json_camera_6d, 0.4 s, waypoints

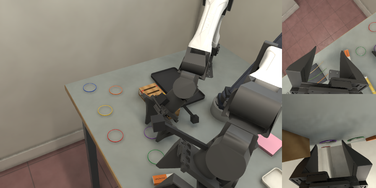R 40 116 788, -71 68 21, 41 62 -67, 75. L 36 172 511, -57 67 47, 22 -43 88, 75. Camera 621, 6 -75 -66
{"right": {"position": [0.040, 0.116, 0.788], "rotation": [0.581, 0.389, 0.715, 0.405, 0.624, -0.668], "gripper": 0.075}, "left": {"position": [0.036, 0.172, 0.511], "rotation": [-0.789, -0.606, -0.098, 0.218, -0.426, 0.878], "gripper": 0.075}}

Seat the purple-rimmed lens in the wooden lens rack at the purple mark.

{"right": {"position": [0.041, 0.116, 0.788], "rotation": [0.583, 0.387, 0.714, 0.406, 0.624, -0.668], "gripper": 0.066}, "left": {"position": [0.035, 0.172, 0.511], "rotation": [-0.789, -0.607, -0.098, 0.219, -0.426, 0.878], "gripper": 0.075}}
